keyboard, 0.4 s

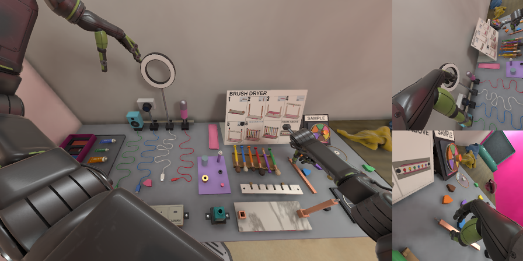R 521 590 346, 1 100 -9, 99 0 16, 27, tips 15 26 124, 23 68 125, 6 68 125, -10 40 66, -21 39 60. L -248 164 467, 1 100 0, -72 1 -69, 96, tips 15 12 123, 21 -106 124, 4 -106 125, -13 -107 122, -28 -104 102. Base. Head 29 46. Camera 638, 0 73 69, 100 0 0

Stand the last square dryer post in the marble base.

R> f24 s1 k1
